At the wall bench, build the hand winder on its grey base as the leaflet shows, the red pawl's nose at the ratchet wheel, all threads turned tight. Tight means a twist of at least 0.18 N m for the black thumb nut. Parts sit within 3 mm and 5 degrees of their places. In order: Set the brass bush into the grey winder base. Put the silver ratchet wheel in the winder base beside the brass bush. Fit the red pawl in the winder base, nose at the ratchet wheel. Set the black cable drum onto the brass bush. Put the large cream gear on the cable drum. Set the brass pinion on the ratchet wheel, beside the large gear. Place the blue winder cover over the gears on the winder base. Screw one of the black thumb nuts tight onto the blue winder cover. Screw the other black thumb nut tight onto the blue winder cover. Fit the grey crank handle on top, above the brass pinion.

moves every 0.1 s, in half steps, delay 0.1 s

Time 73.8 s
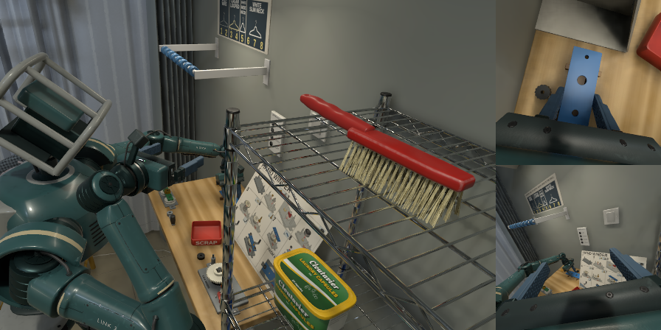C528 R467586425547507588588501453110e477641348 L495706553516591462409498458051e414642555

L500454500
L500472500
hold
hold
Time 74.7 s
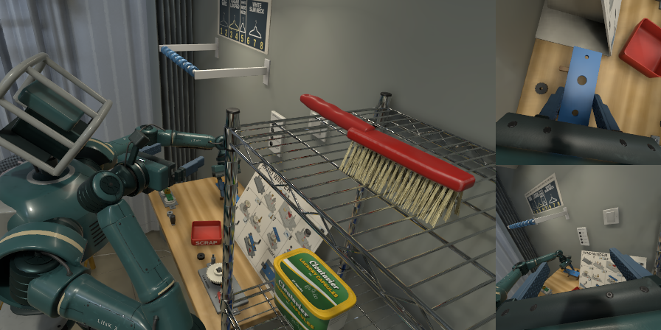C528 R467586425547507588588501453110e477641348 L486696550516591463410499457051e400637561

L442482422
L463484405
L482486397
L492486397
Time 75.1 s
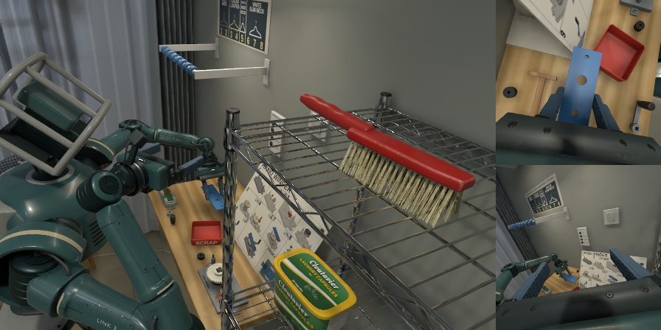C528 R467586425547507588588501453110e477641348 L476693535517591463410499457051e391635562

L500486394e523498497
L502486395e533498495
L504488394e541498494
L504490394e551506488
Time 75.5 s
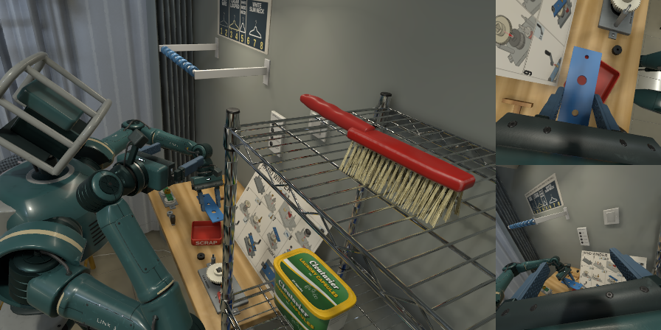C528 R467586424547507588588501453110e477641348 L475690510517591463410500457051e398635561

L506490394e559506485
L505492396
L507492396
L507490396
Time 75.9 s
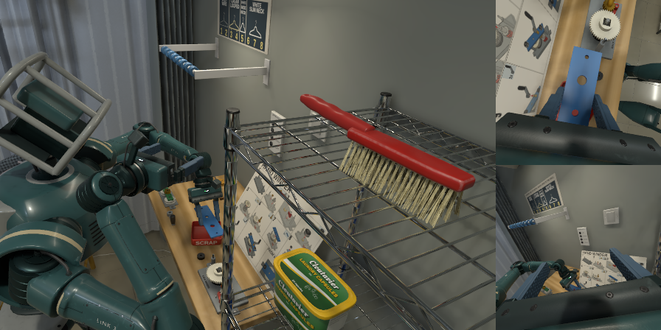C528 R467586424547507588588501453110e477641348 L475688489517591463410500457051e408636559

L506492394
L504494394
L504494394e578498448
L505492396
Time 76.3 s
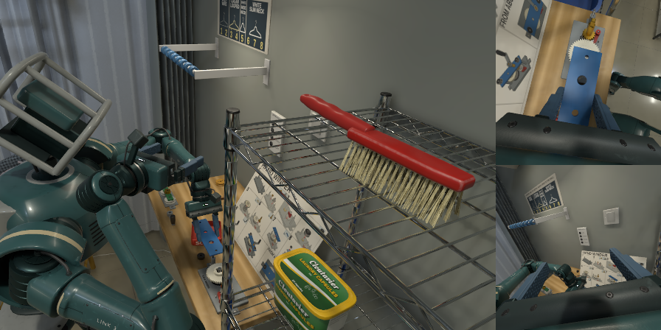C528 R467586425547507588588501453110e477641348 L477686464518591464410500457051e429637547

L506494394
L506498398
L506500413
L503502434
